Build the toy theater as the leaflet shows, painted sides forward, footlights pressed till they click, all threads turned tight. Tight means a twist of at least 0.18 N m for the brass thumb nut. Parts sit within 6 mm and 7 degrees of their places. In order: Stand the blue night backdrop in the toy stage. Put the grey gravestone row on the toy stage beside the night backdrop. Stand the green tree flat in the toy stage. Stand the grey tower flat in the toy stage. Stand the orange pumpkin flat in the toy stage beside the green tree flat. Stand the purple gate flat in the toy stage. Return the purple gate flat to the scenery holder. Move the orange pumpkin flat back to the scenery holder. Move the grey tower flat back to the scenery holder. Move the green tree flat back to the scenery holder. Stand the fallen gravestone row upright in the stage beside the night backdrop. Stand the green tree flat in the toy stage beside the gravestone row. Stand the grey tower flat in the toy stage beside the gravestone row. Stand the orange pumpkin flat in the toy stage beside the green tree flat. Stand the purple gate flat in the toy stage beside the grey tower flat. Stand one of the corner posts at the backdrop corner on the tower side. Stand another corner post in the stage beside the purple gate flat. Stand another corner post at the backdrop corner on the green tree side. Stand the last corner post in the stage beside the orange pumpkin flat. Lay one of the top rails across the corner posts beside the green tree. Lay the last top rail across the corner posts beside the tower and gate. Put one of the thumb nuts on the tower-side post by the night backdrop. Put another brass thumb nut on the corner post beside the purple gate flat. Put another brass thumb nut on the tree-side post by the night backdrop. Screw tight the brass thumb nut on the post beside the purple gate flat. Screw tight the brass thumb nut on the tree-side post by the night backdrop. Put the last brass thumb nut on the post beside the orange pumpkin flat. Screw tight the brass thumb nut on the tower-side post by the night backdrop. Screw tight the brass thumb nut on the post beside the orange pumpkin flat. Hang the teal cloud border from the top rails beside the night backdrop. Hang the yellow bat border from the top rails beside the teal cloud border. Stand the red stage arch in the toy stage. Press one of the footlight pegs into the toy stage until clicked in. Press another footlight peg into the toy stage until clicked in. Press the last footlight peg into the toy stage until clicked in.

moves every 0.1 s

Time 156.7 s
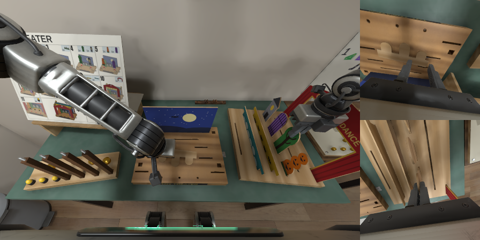C552 R599602313500600500600500492003e628527249 L482614300502597526400500509042e423521304 E500552

L500505501e502499501
L500506501
L500506501
L500506500
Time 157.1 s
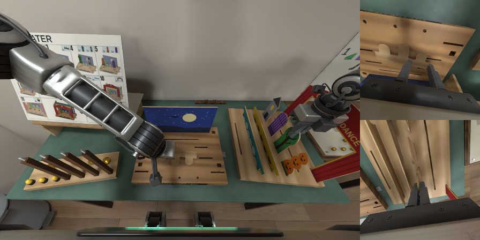C552 R599601313500600500600500492003e628527249 L482617300502597526400500510042e424522304 E500552

L500506501
L500506501
L500506501
L500505501
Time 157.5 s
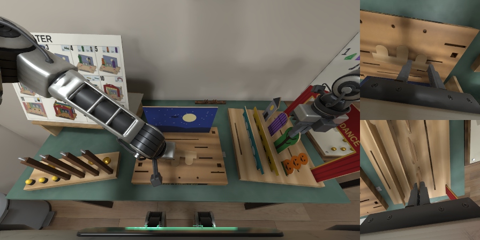C552 R599601313500600500600500492003e628527249 L482619300502597526400500510042e425524305 E500552

L500505501500501500500
L500506501
L500506501
L500505500
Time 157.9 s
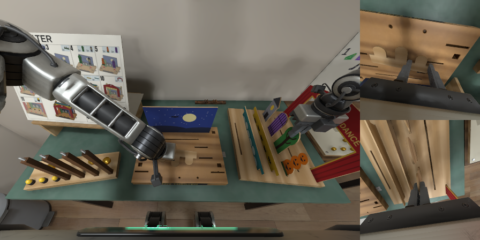C552 R599601313500600500600500492003e628527249 L482621301503597526401500511042e425526305 E500552

L500505500
L499506500e497509499
L499506501e495512498
L500505501e495509499
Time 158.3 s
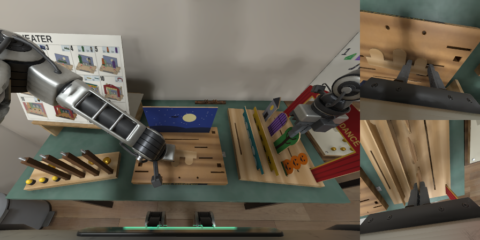C552 R599602313500600500600500492003e628527249 L482624301503597526401500510042e424530305 E500552

Re500499500 L501503500e496509499
Le497506499
L500500500e502496501
hold
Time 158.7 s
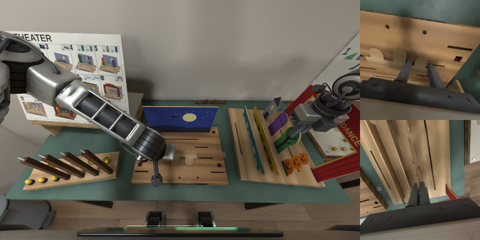C552 R599601312500600500600500492003e628526249 L482623301503597526401500510042e423529304 E500552

hold
hold
hold
hold
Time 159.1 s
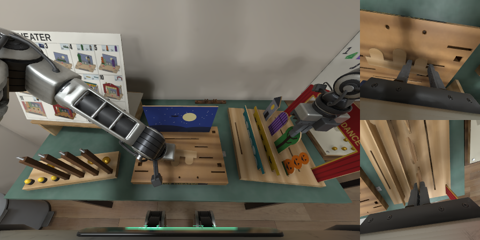C552 R599600312500600500600500492003e628526249 L482623301503597526401500511042e424529305 E500552

L501500499
L501500499500500500460
L500499499500500500460
hold
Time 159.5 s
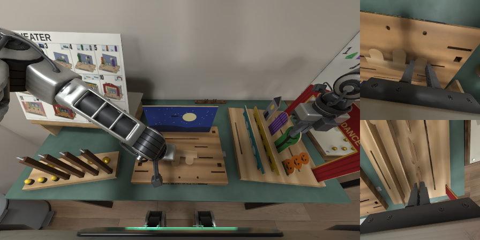C552 R599600313500600500600500492003e628526249 L482623301503597526401500511029e424529305 E500552

hold
hold
hold
L500492500
